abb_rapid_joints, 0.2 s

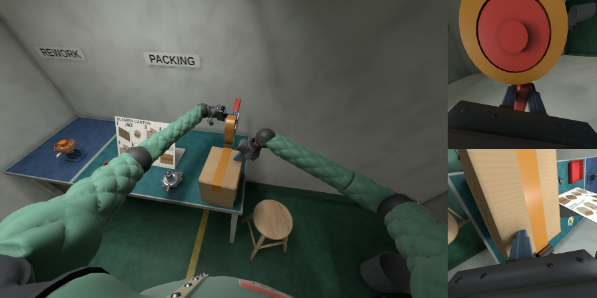R joints 45 38 -62 109 69 -64 67, 703 -12 228, 9 57 -81, 13 80 58, 0. L joints 55 19 -54 53 141 -75 -29, 950 -2 324, -17 -99 0, 42 -7 -90, 22. Torso joints 916. Base. Head 5 46. Camera 147 6 876, 69 6 -72, 8 -100 0
T_ROB_R: MoveAbsJ [44.5,37.7,-61.9,109.0,68.9,-64.1,67.1], vmax, fine, tool0;
T_ROB_R: g_MoveTo 0.0;
T_ROB_L: MoveAbsJ [55.1,18.6,-53.9,53.0,141.4,-74.8,-29.4], vmax, fine, tool0;
T_ROB_L: g_MoveTo 21.9;
Set_torso [916.1];
Set_base [0.0,0.0,0.0];
Set_head [4.7,45.8];

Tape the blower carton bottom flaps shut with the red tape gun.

T_ROB_R: MoveAbsJ [44.5,37.5,-62.2,108.7,68.5,-64.3,67.2], vmax, fine, tool0;
T_ROB_L: MoveAbsJ [54.8,15.8,-52.4,47.1,139.4,-77.1,-23.8], vmax, fine, tool0;
T_ROB_L: g_MoveTo 0.0;
